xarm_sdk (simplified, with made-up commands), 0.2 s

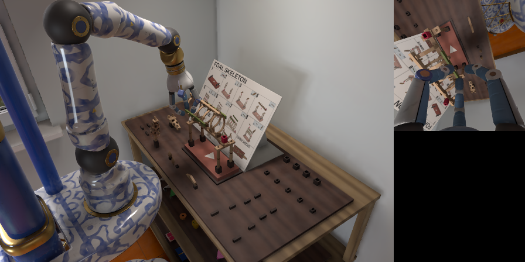R 410 65 280, 15 -5 -99, -46 88 -12, 24, tips 0 -20 147, 18 10 146, -17 10 147. Base. Camera -118 -703 833, 48 66 -57, 78 -62 -6
arm.set_servo_cartesian([409.8, 65.1, 280.1, -173.3, 6.3, -151.8])
arm.set_gripper_position(145)
arm.move_thumb(0.0, -20.1, 146.9)
arm.move_index(17.5, 10.0, 146.3)
arm.move_middle(-17.3, 10.2, 146.6)
base.move(0.0, 0.0, 0.0)

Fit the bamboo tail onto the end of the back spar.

arm.set_servo_cartesian([405.1, 57.9, 280.4, -174.8, 6.3, -161.4])
arm.set_gripper_position(143)
arm.move_index(17.6, 10.1, 146.3)
arm.move_middle(-17.4, 10.4, 146.6)
base.move(0.0, -0.2, 0.0)
